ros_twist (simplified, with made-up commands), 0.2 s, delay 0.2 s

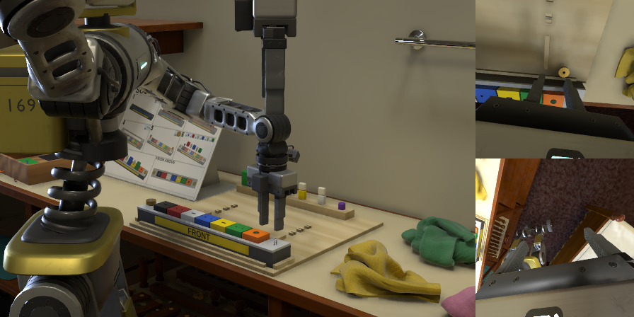R 313 -345 1229, 0 0 -100, 0 -100 0, 110. L 343 272 853, 0 0 -100, 64 -77 0, 37. Base. Camera 273 -1180 1361, 0 97 -24, 100 0 0

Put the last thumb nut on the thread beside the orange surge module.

right_twist: {linear: {x: 0.000, y: 0.000, z: 0.000}, angular: {x: 0.00, y: 0.00, z: 0.00}}
right_gripper: {position: 0.110}
left_twist: {linear: {x: 0.007, y: -0.007, z: -0.011}, angular: {x: 0.00, y: 0.03, z: 0.02}}
left_gripper: {position: 0.037}
cmd_vel: {linear: {x: 0.000, y: 0.000}, angular: {z: 0.00}}
